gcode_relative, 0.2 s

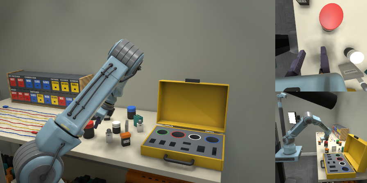R 532 98 105, -9 43 -90, 98 21 0, 44. Base. Camera -336 -465 544, 89 37 -27, 38 -93 -2

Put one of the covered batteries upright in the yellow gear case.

G91 G1 X-19.4 Y44.2 Z-1.6 A-4.4 B-0.9 C-2.1 S48.0
